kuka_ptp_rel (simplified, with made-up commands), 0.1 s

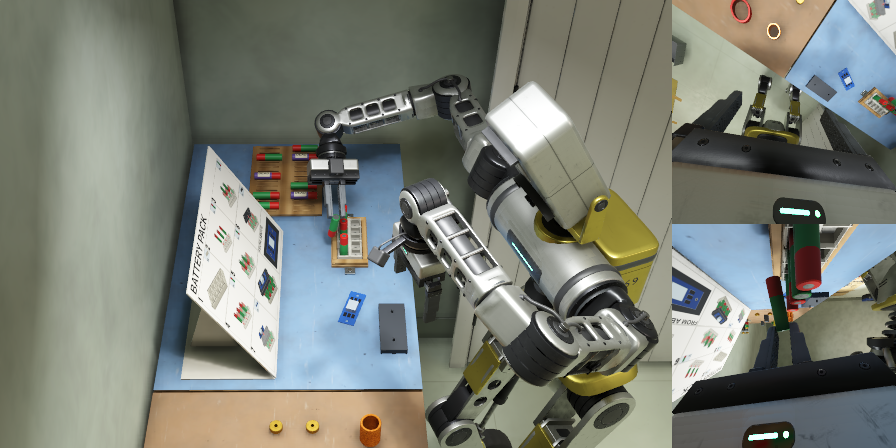R joints 108 105 -121 90 147 -81 70, 315 -421 113, 24 84 -49, -97 19 -14, 17. L joints 126 19 -87 96 -54 100 -98, 341 23 335, 0 0 -100, 0 -100 0, 110. Torso joints 409. Base. Camera 831 918 1484, -26 -67 -70, -93 36 0

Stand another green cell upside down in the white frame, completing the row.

R: PTP_REL {A1 -0.45, A2 0.97, A3 -1.45, A4 0.45, A5 2.46, A6 0.98, A7 0.53}
R: GRIP(13.0)
